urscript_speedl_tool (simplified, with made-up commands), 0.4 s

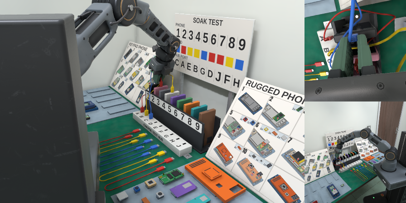R 26 333 1034, -21 92 34, 85 0 52, 11. Base. Camera 1307, 0 39 92, 100 0 0

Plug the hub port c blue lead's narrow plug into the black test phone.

speedl(in_tool([-0.009, 0.006, 0.014, 0.00, 0.00, 0.00]), a=5)
rq_move(255)
set_base([0.000, 0.000, 0.000])
